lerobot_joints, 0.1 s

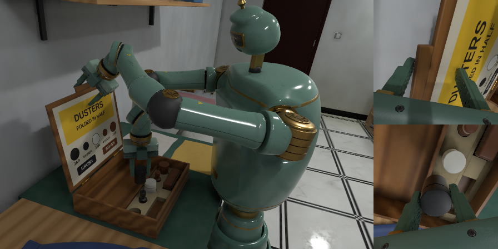R joints 93 12 -94 99 -128 104 141, 426 4 139, -1 0 -100, -100 -6 1, 41. L joints 106 -5 -79 67 87 -84 -21, 610 -149 360, 59 -35 -73, -63 36 -69, 63. Torso joints 303. Base. Camera 474 758 688, -22 -88 -43, -97 20 10
{"right_j1.pos": 93.3, "right_j2.pos": 12.4, "right_j3.pos": -94.0, "right_j4.pos": 98.8, "right_j5.pos": -127.9, "right_j6.pos": 103.9, "right_j7.pos": 140.6, "right_grip.pos": 37, "left_j1.pos": 105.9, "left_j2.pos": -5.4, "left_j3.pos": -78.5, "left_j4.pos": 66.9, "left_j5.pos": 87.1, "left_j6.pos": -83.9, "left_j7.pos": -20.8, "left_grip.pos": 57, "t1.pos": 303.3, "forward.pos": 0.0, "left.pos": 0.0, "turn_left.pos": 0.0}

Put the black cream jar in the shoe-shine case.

{"right_j1.pos": 92.3, "right_j2.pos": 3.2, "right_j3.pos": -93.8, "right_j4.pos": 87.5, "right_j5.pos": -128.2, "right_j6.pos": 103.3, "right_j7.pos": 140.8, "right_grip.pos": 1, "left_j1.pos": 105.9, "left_j2.pos": -5.3, "left_j3.pos": -78.5, "left_j4.pos": 67.0, "left_j5.pos": 87.1, "left_j6.pos": -83.8, "left_j7.pos": -20.7, "left_grip.pos": 57, "t1.pos": 303.3, "forward.pos": 0.1, "left.pos": 0.1, "turn_left.pos": 0.0}
